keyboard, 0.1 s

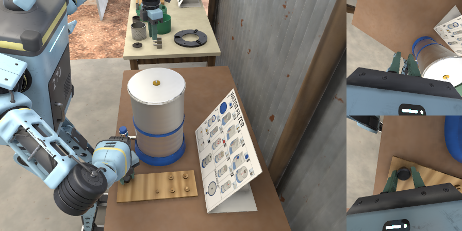R -199 932 597, -1 100 0, 80 0 60, 36. L -90 530 1039, 0 100 0, 47 0 -88, 20. Base. Camera 962, -1 69 72, 100 1 0

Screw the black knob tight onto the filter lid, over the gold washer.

R> x36
